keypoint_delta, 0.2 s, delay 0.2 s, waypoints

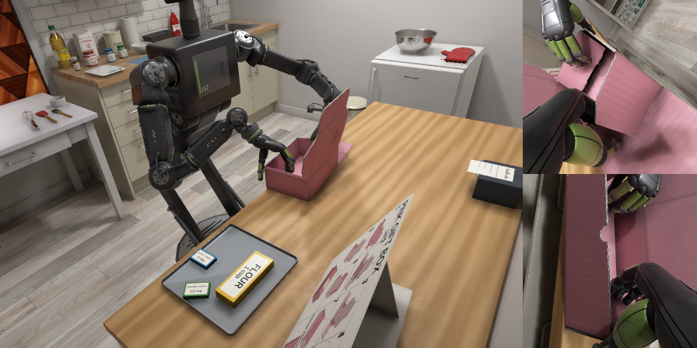R 6 623 940, 8 88 -48, 97 5 24, 75, tips 15 -7 124, 21 81 125, 4 84 125, -13 82 121, -28 83 109. L 179 658 1087, 14 94 -30, 68 13 72, 0, tips 14 -42 123, 24 -54 126, 4 -53 124, -13 -51 123, -28 -52 110. Base. Camera 1519, -4 55 83, 100 7 0

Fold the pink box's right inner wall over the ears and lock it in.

R503515496498491496475505497t500509502i500498500m500500500r500499500l500497500 L502517501497502506497503505t506470485i495519491m500508496r502508497l501501499 B500500500
